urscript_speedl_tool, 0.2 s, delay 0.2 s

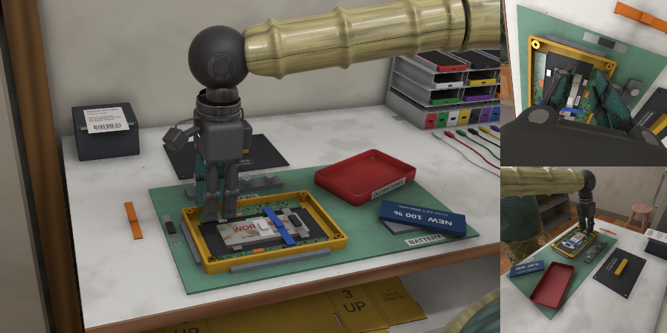R -33 452 721, -1 100 0, -33 0 94, 34. Camera 513, 2 47 88, 100 -5 0

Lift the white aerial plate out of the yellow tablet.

speedl(in_tool([-0.081, -0.046, 0.004, 0.00, 0.00, 0.00]), a=5)
rq_move(178)
